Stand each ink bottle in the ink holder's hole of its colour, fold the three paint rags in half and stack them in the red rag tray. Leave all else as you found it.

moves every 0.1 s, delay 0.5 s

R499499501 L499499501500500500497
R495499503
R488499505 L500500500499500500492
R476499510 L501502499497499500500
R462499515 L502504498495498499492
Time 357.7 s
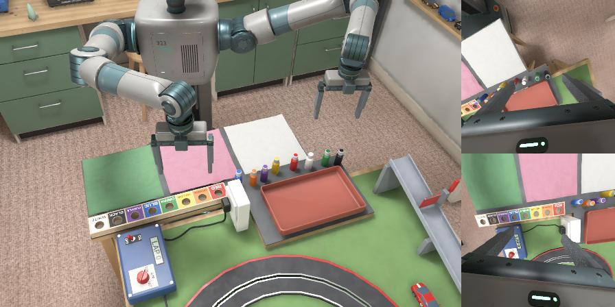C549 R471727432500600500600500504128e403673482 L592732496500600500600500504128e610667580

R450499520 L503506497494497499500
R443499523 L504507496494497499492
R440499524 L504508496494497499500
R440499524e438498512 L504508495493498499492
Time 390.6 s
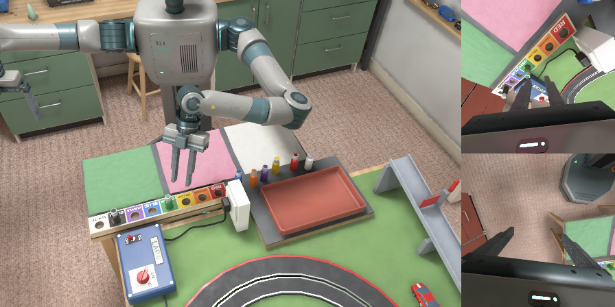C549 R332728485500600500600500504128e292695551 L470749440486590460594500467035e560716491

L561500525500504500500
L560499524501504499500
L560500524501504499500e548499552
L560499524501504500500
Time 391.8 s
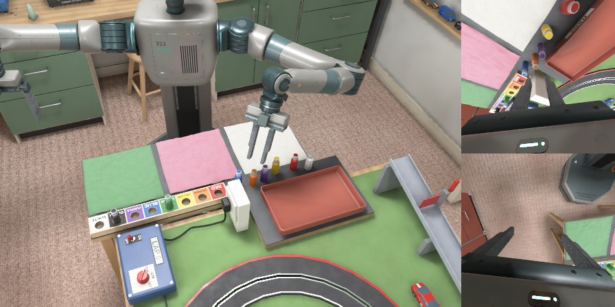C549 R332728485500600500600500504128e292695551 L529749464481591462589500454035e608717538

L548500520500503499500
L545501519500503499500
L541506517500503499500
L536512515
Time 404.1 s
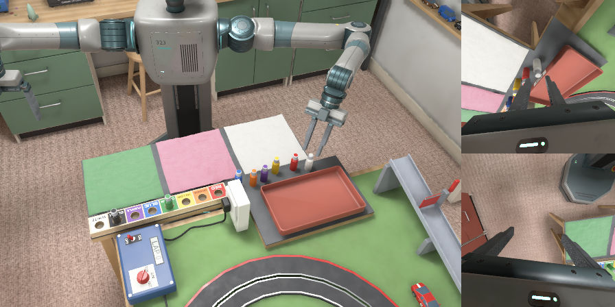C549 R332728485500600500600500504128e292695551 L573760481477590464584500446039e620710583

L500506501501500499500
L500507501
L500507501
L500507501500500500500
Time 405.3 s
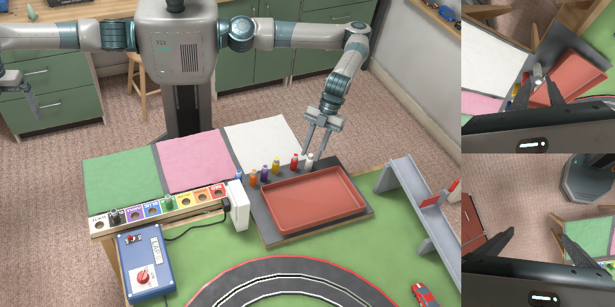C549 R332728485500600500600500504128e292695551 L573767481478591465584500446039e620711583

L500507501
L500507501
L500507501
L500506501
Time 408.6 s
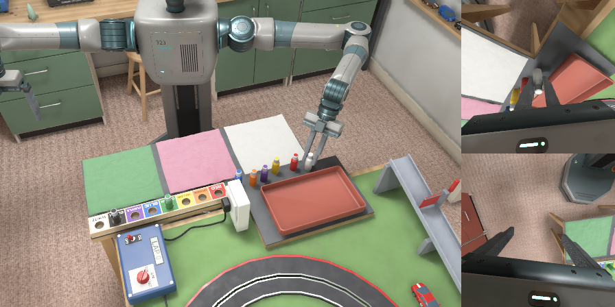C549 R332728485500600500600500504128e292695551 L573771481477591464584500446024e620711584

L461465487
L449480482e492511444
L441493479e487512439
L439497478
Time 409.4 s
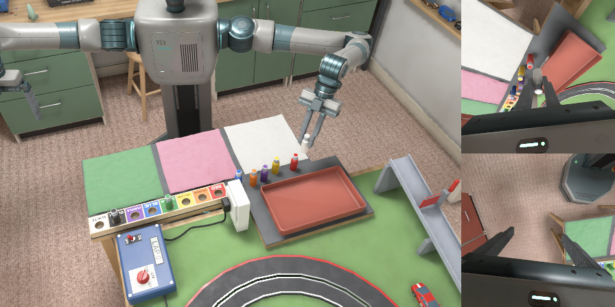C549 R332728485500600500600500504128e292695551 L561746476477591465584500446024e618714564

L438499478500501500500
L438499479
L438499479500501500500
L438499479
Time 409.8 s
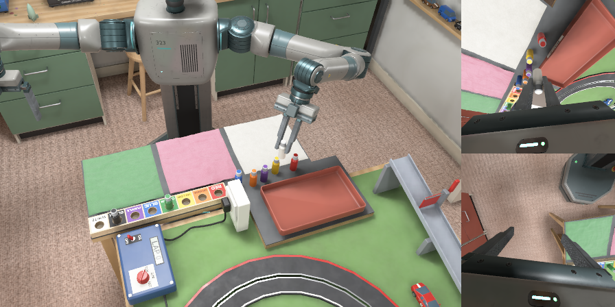C549 R332728485500600500600500504128e292695551 L541746468477591465584500445024e611718544

L438499478e455499449
L438499478
L439499478
L439499479499501501500
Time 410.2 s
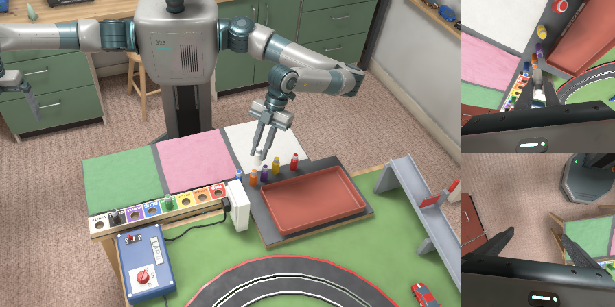C549 R332728485500600500600500504128e292695551 L520746460477591466583500445024e599720523

L439499479
L439499479
L439499479499501500500
L439499478
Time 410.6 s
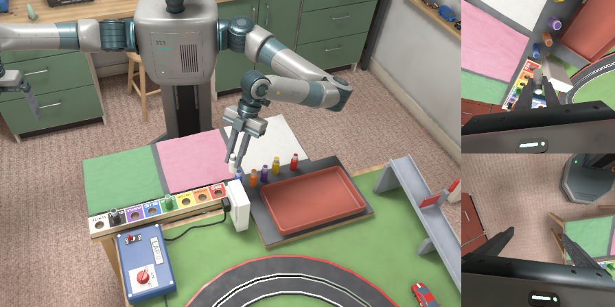C549 R332728485500600500600500504128e292695551 L500746453477591466583500444024e584719507

L439499478
L439499478
L440498479
L440499479e441492482
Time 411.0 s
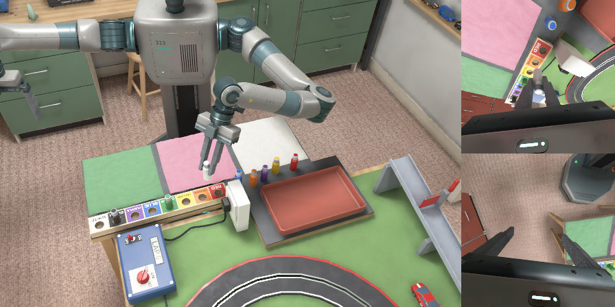C549 R332728485500600500600500504128e292695551 L482746446476591466583501444024e571719497

L440498479499501501500e442489485
L439498478e438490487
L440498479e438490490
L441499479
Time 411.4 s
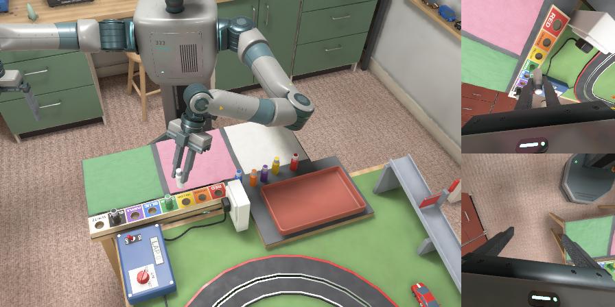C549 R332728485500600500600500504128e292695551 L459746437476591466582500443024e547717485

L445499480
L450499482
L455498484499501501500
L459498485
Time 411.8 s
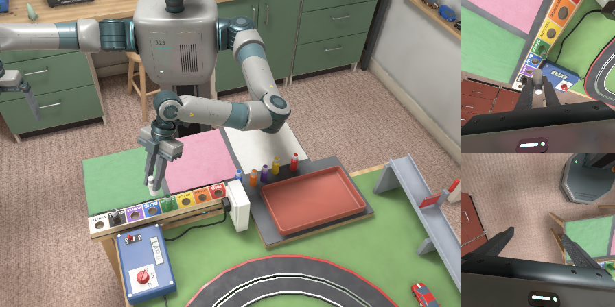C549 R332728485500600500600500504128e292695551 L439746430476591466582500442024e527714481

L462498486
L465500487
L469504489
L473509491
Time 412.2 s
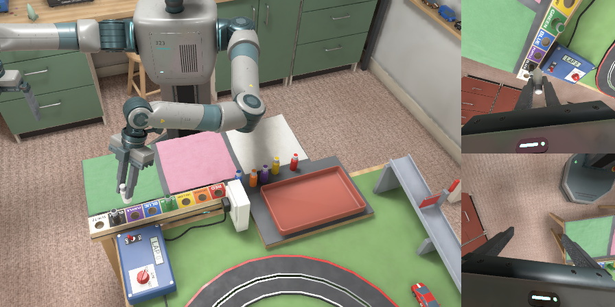C549 R332728485500600500600500504128e292695551 L421746423476591466582500442024e509711480

L480516493
L486522496
L493527498
L498529500
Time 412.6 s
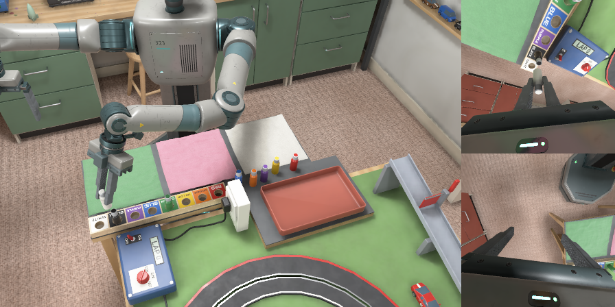C549 R332728485500600500600500504128e292695551 L408746418475591467581501441024e495709481

L500530501e499515500
L501527501500500500500e497514500
L501522501e498512501
L501515501e497509501
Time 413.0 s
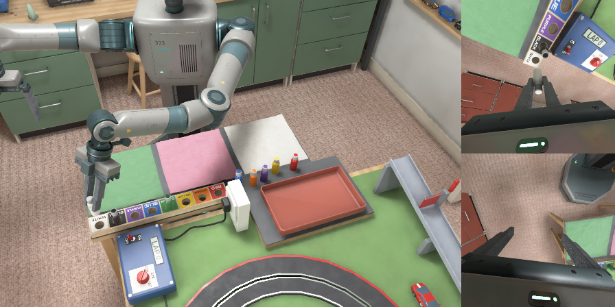C549 R332728485500600500600500504128e292695551 L401752415475591466581500442024e488712483

L501507501
hold
hold
hold
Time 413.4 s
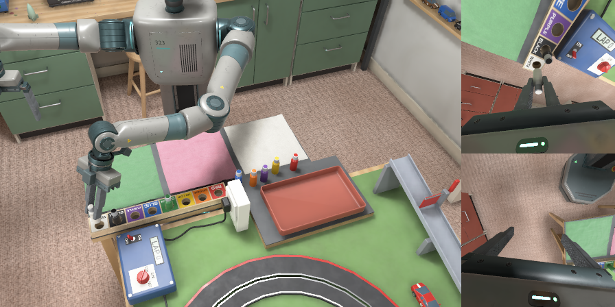C549 R332728485500600500600500504128e292695551 L400762415475591466581500441024e489717483

hold
hold
L502499502
hold
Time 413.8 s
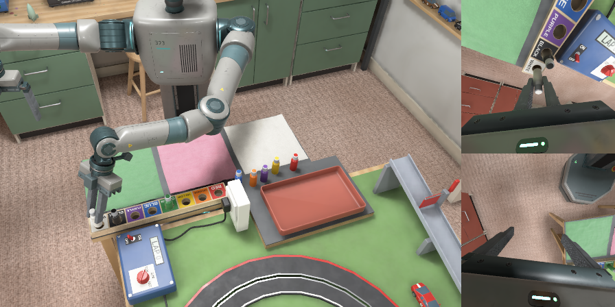C549 R332728485500600500600500504128e292694551 L400765415475591466581500441024e489718483

hold
hold
L501498501
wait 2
L501500501
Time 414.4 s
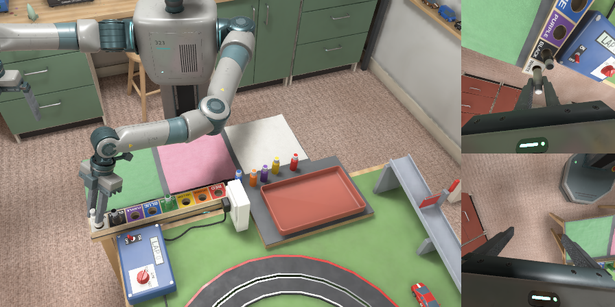C549 R332728485500600500600500504128e292694551 L401765415475591466581500442024e489718482

L500502501
L500504501
L500505502
L500506502
L501506501
L501506501
L501505501
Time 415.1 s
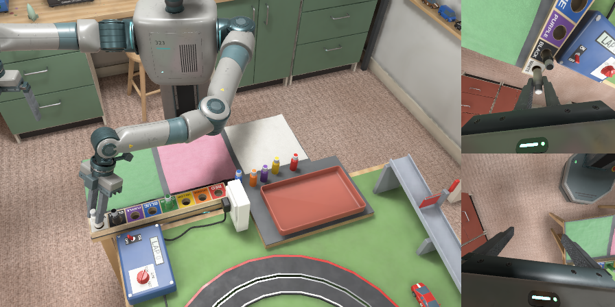C549 R332728485500600500600500504128e292694551 L401766415475591466581501441024e489719483

L501506501
L501506501
L501506501
L501506501
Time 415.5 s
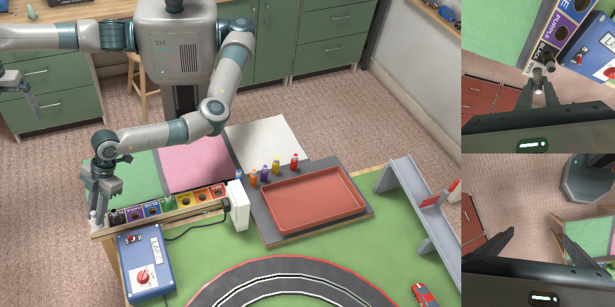C549 R332728485500600500600500504128e292694551 L400768415475591466581501441024e489720483

L501505501
L501504501
hold
hold
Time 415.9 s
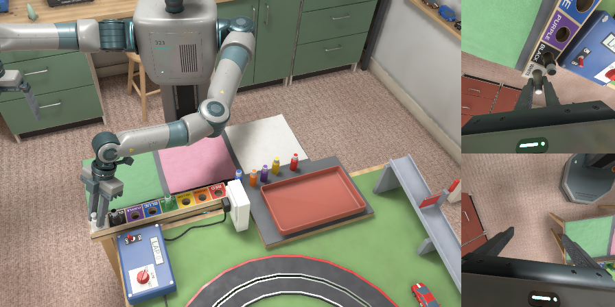C549 R332728485500600500600500504128e292694551 L400770415475591466581500441024e489722483

L501501501500500499511
hold
hold
hold
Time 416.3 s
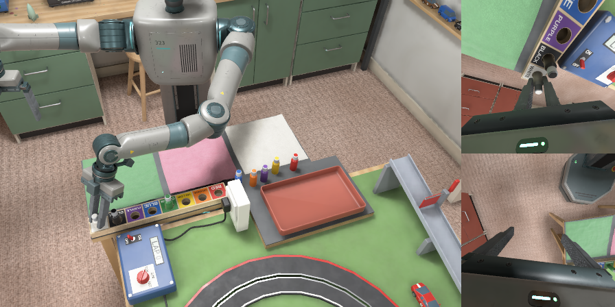C549 R332728485500600500600500504128e292694551 L400772415475591466581500441024e489723483

hold
hold
hold
hold
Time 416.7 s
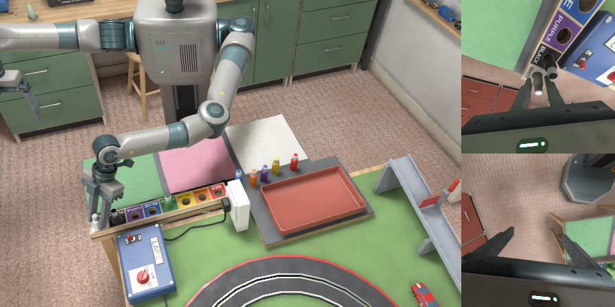C549 R331728485500600500600500504128e292694551 L400773415476591466581500441035e489723483

L501488501
L501475501500500501500
L501457502
L504446503500499501500
L516445507
L530453513500498501500e532479493
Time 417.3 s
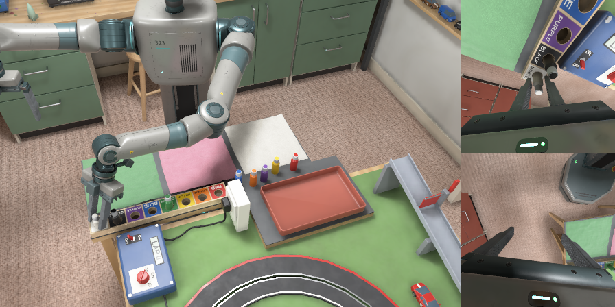C549 R332728485500600500600500504128e292694551 L400772415476591466581500442035e489722483

L546470519500497500500
L556484522500496500500
L561495525500495500500
L563499526500495500500
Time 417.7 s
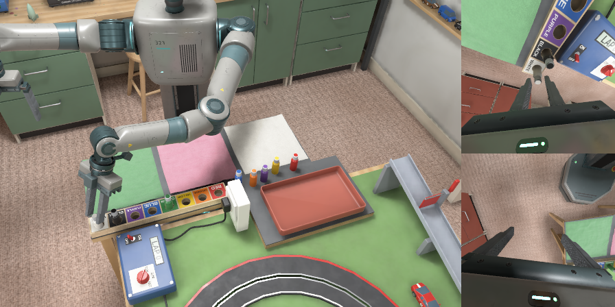C549 R332728485500600500600500504128e292694551 L401762415475591466581500442035e489717483

L564500526501496500500
L564500526501496500500e560508504
L564501526501496500500e559508507
L564500526501495499500e559505510
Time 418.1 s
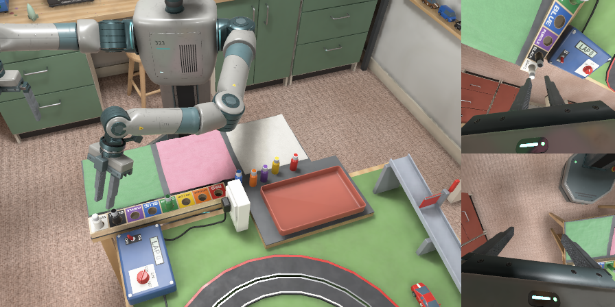C549 R332728485500600500600500504128e292695551 L415749421476590464583500445035e508713480

L564501527501495499500
L564500526501495499500
L564501527501496500500
L564501526501496500500
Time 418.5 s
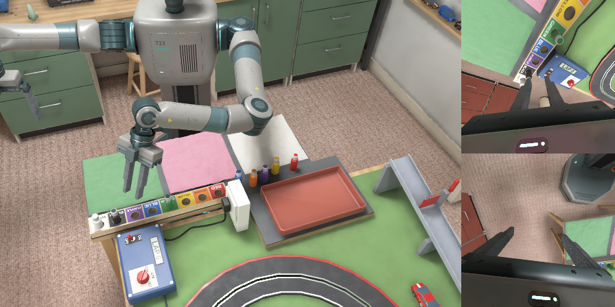C549 R332728485500600500600500504128e292695551 L435749429477590463586501449035e529716481

L564501526501496500500
L564500526501495499500
L563500526501495499500
L564500526501495499500
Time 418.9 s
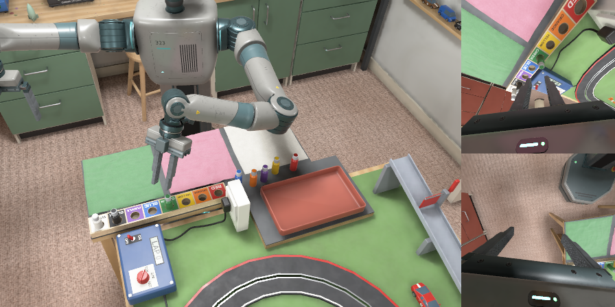C549 R332728485500600500600500504128e292695551 L455749437480590462589500454035e548718486

L563500526501496500500
L564500526500496500500e553501540
L563500526500496500500e553497544
L563499526500495500500e551497547
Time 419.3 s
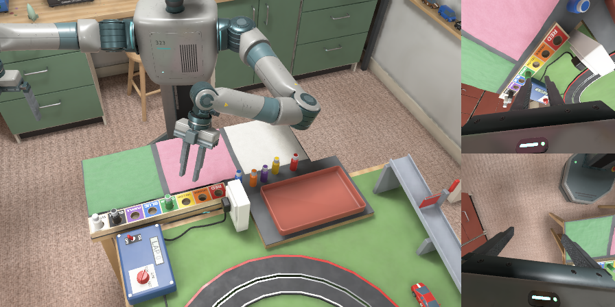C549 R332728485500600500600500504128e292695551 L476749446482590461591500458035e567720494

L563499526501495500500
L563499526501495500503
L563500525501496500500
L563500525500496499500
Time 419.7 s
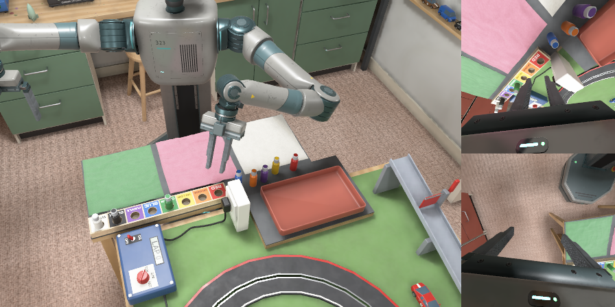C549 R332728485500600500600500504128e292695551 L496750454484590460593500463035e584721508

L562499525500496499500
L560499525500495500500
L556499524500495500500
L553499522500496500500
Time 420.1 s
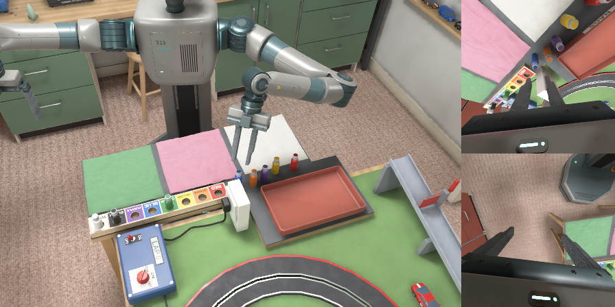C549 R332728485500600500600500504128e292695551 L517749462486590459595501468038e600720525

L548500520500497500500
L545501518500497500500
L539507516500497500500
L533513513500497499500
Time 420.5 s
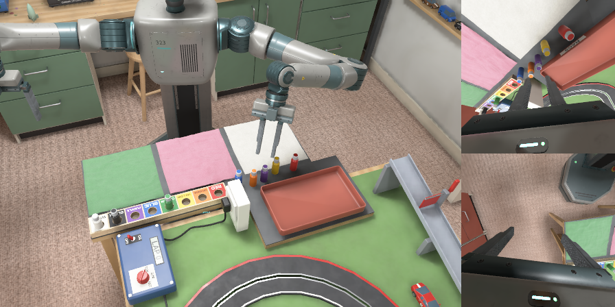C549 R332728485500600500600500504128e292695551 L537749471488590459596500473038e612718546

L523521510
L514523506
L506521504
L502515502
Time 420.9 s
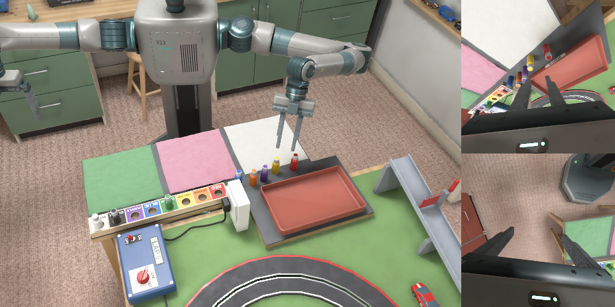C549 R332728485500600500600500504128e292695551 L553750477489590458597501476038e618715564

hold
hold
L500500501
hold
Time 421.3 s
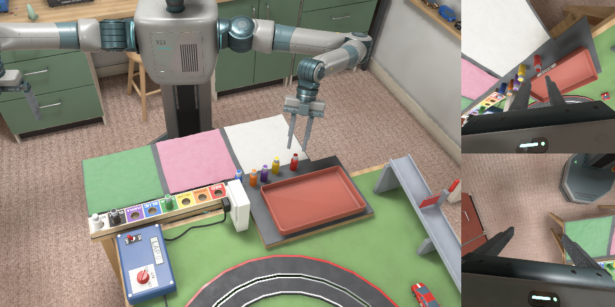C549 R332728485500600500600500504128e292695551 L560756480491590458598500478038e619714573

hold
hold
hold
hold
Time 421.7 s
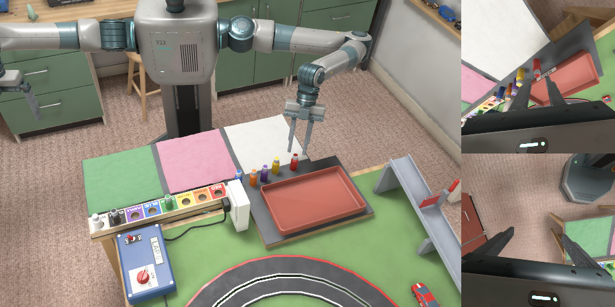C549 R332728485500600500600500504128e292695551 L560759480491590458598500478038e619714573

L500500500
hold
hold
L500499501
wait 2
L500500501
L499502501501500500500
L499505501
L499506501
L500507501
L500507501
L500507501
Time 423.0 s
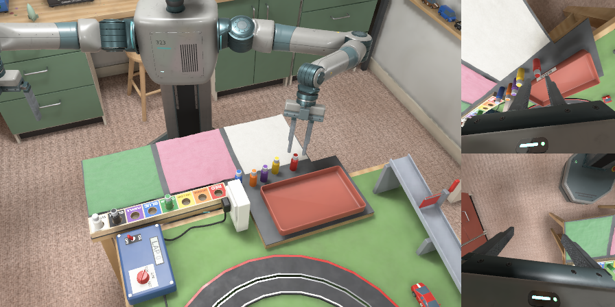C549 R332728485500600500600500504128e292695551 L560760480491590458598500478038e619714573

L500507501
L500507501
L500507501
L500506501
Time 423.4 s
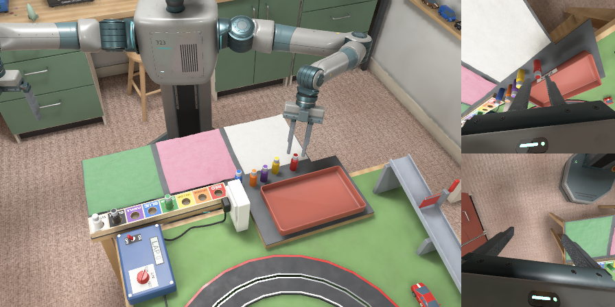C549 R332728485500600500600500504128e292695551 L560762480491591459598500478038e619715573

L500506501
L500506501
L500507501
L500507501
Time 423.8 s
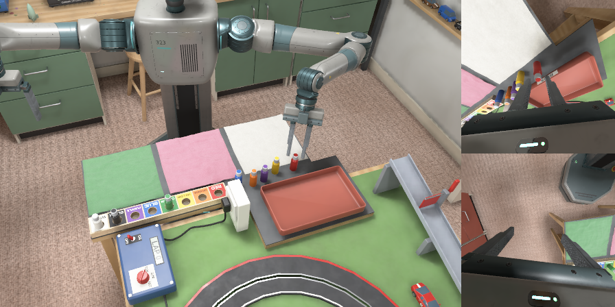C549 R332728485500600500600500504128e292695551 L560764480491591459598500478038e619715573

L500507501
L500507501
L500507501
L500507501
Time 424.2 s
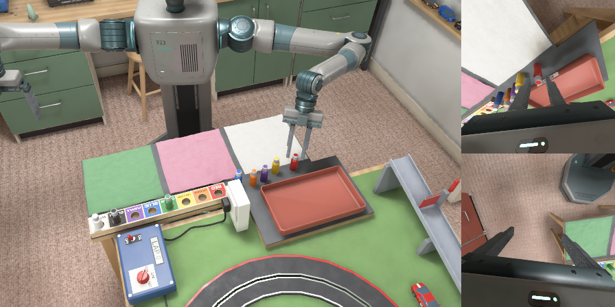C549 R332728485500600500600500504128e292695551 L560767480491591459598500478038e619715573

L500507501
L500507501
L500507501
L500506501
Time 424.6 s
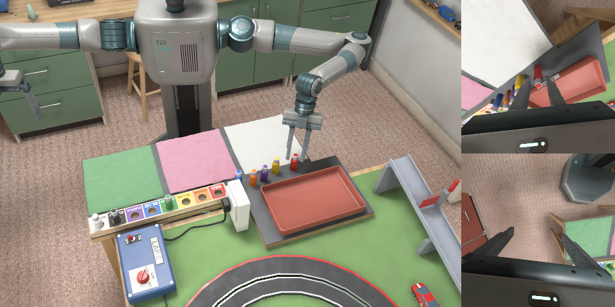C549 R332728485500600500600500504128e292695551 L560769480491591459598500478038e619716574

L500504501
hold
hold
hold
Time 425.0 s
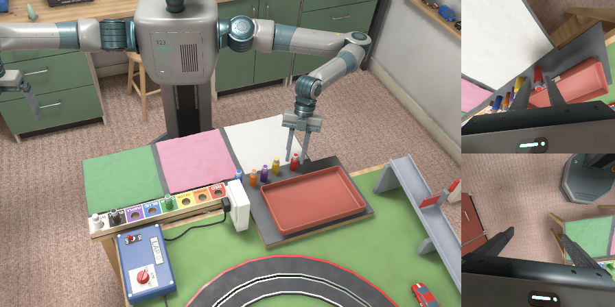C549 R332728485500600500600500504128e292695551 L560772480491591459598500478038e619716574

L500499501500500500496
hold
L500499501500500500496
hold
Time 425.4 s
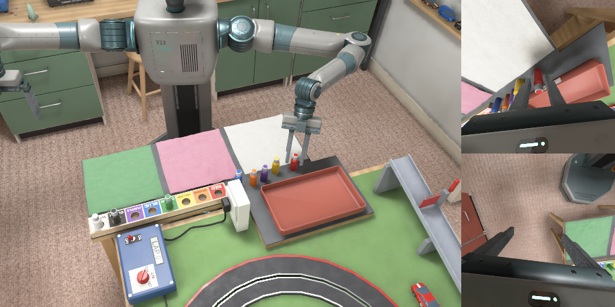C549 R332728485500600500600500504128e292695551 L560773480491591459598500478038e619716574

L500499501500500500496
hold
L500499501500500500496
hold
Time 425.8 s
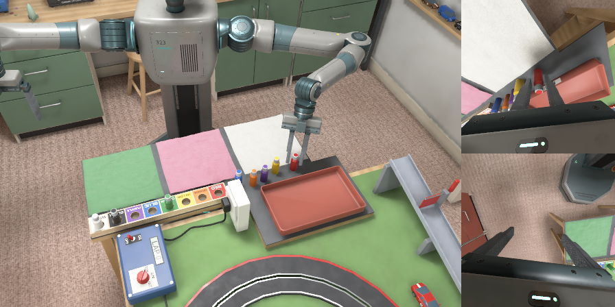C549 R332728485500600500600500504128e292695551 L560773480491591459598500478030e619716574

hold
L500499501500500500496
hold
hold
L500492500
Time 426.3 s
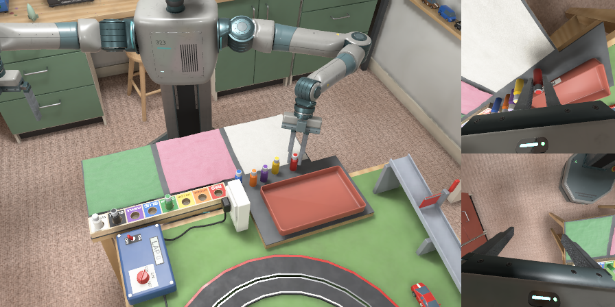C549 R332728485500600500600500504128e292695551 L560773480491591459598500478025e619716574

L500484500
L500472500
L500463501
L500455501
L498450500
Re500500500 L491449496500499500500e496495476
L480452492500497500500
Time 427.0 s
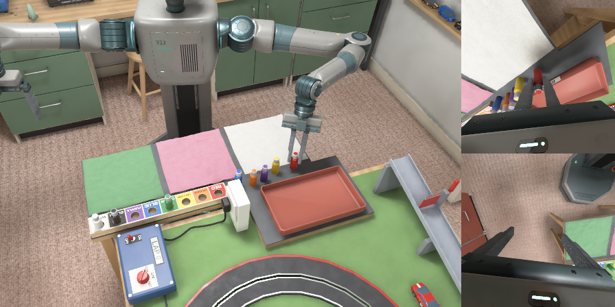C549 R332728485500600500600500504128e292695551 L560769480491591459598500478025e619716573

L466465484500494500500
L454480479500491500500
L446492474500490500500
L443497473499489500500
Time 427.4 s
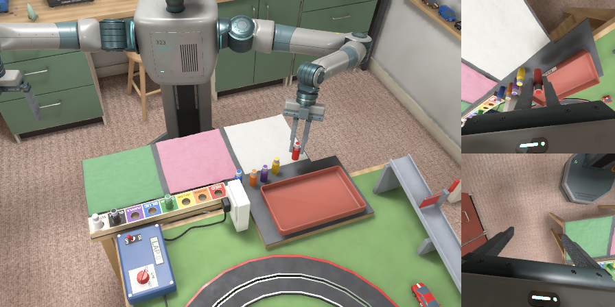C549 R332728485500600500600500504128e292695551 L559754480491591459598500479025e619714570

L442498473499489500500
L442499474499489500500e455501426
L443499474500490500500e456491434
L444499475499490500500e455481441
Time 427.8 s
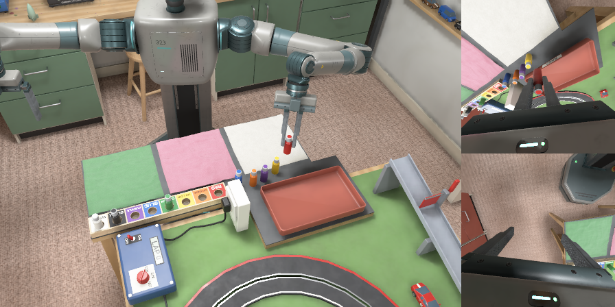C549 R332728485500600500600500504128e292695551 L547746473494591459599500487025e613716549

L448499476499490500500e457476449
L451499478499491500500e459473457
L457499480499492501500e461475464
L461499482500493501500e462481468
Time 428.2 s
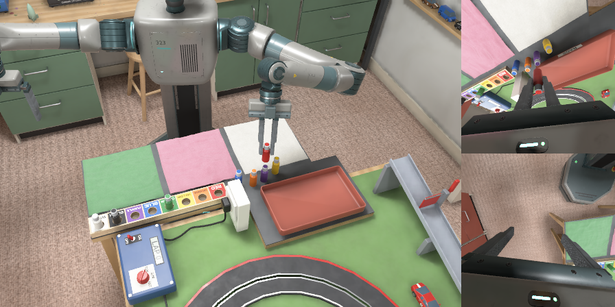C549 R332728485500600500600500504128e292695551 L528746464500591458600500500025e600716524

L464499484500493501500e463487471
L467500485500494500500e464486474
L471506487499494500500e468486479
L475510488499494500500e474491483
